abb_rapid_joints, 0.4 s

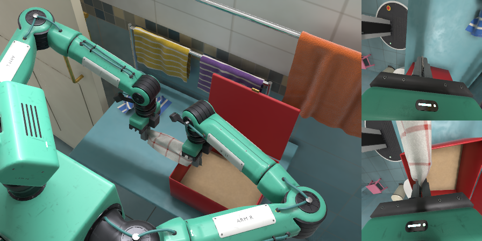R joints 79 44 -86 118 -93 96 -17, 463 -176 204, -13 -7 -99, 99 2 -13, 5. L joints 96 21 -106 110 99 -76 -3, 458 21 203, -15 1 -99, 99 2 -15, 4. Torso joints 692. Base. Camera -87 -480 1328, 48 31 -82, 53 -85 -1
T_ROB_R: MoveAbsJ [78.7,43.7,-86.3,118.5,-93.0,96.0,-16.7], vmax, fine, tool0;
T_ROB_R: g_MoveTo 4.6;
T_ROB_L: MoveAbsJ [96.4,21.0,-106.5,109.6,99.5,-75.6,-3.5], vmax, fine, tool0;
T_ROB_L: g_MoveTo 3.5;
Set_torso [691.7];
Set_base [0.0,0.0,0.0];

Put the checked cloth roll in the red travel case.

T_ROB_R: MoveAbsJ [78.6,51.1,-86.0,118.5,-91.2,97.7,-23.7], vmax, fine, tool0;
T_ROB_R: g_MoveTo 4.1;
T_ROB_L: MoveAbsJ [94.9,13.1,-104.4,102.7,102.7,-76.7,-2.6], vmax, fine, tool0;
T_ROB_L: g_MoveTo 3.7;
Set_torso [690.0];
